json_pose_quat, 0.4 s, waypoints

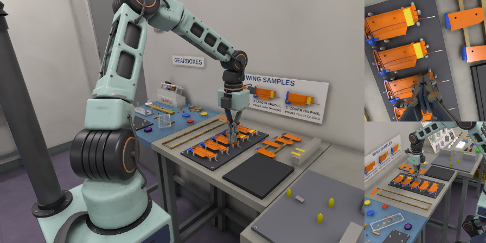R 513 45 31, 0 0 -100, 0 -100 0, 0. Base. Camera -116 -423 423, 59 71 -38, 75 -66 -7
{"arm": {"position": [0.513, 0.045, 0.031], "rotation": [0.000, -1.000, -0.001, -0.001], "gripper": 0.000}, "base": [0.000, 0.000, 0.000]}

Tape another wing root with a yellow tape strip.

{"arm": {"position": [0.515, 0.039, 0.046], "rotation": [0.000, -1.000, -0.023, -0.004], "gripper": 0.019}}
